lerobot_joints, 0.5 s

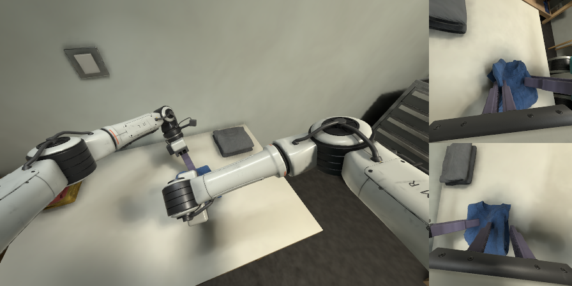R joints 81 -4 -110 100 -127 85 4, 400 62 47, 44 -6 -89, -85 -33 -40, 50. L joints 69 17 -83 43 -70 88 -44, 496 97 28, -40 -42 -81, -78 -30 55, 8. Torso joints 402. Base. Head 3 46. Camera 151 4 572, 70 3 -72, 5 -100 0
{"right_j1.pos": 80.7, "right_j2.pos": -3.7, "right_j3.pos": -109.7, "right_j4.pos": 100.3, "right_j5.pos": -127.1, "right_j6.pos": 85.4, "right_j7.pos": 3.6, "right_grip.pos": 39, "left_j1.pos": 68.6, "left_j2.pos": 17.5, "left_j3.pos": -82.9, "left_j4.pos": 42.7, "left_j5.pos": -70.5, "left_j6.pos": 88.2, "left_j7.pos": -43.6, "left_grip.pos": 7, "t1.pos": 401.6, "forward.pos": 0.0, "left.pos": 0.0, "turn_left.pos": 0.0, "pan.pos": 2.9, "tilt.pos": 45.7}

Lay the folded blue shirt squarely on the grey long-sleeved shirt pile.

{"right_j1.pos": 80.7, "right_j2.pos": -3.2, "right_j3.pos": -107.9, "right_j4.pos": 98.0, "right_j5.pos": -122.1, "right_j6.pos": 84.6, "right_j7.pos": -1.2, "right_grip.pos": 39, "left_j1.pos": 68.6, "left_j2.pos": 17.5, "left_j3.pos": -82.9, "left_j4.pos": 42.7, "left_j5.pos": -70.5, "left_j6.pos": 88.2, "left_j7.pos": -43.6, "left_grip.pos": 5, "t1.pos": 401.5, "forward.pos": 0.0, "left.pos": 0.0, "turn_left.pos": 0.0, "pan.pos": 2.8, "tilt.pos": 45.7}
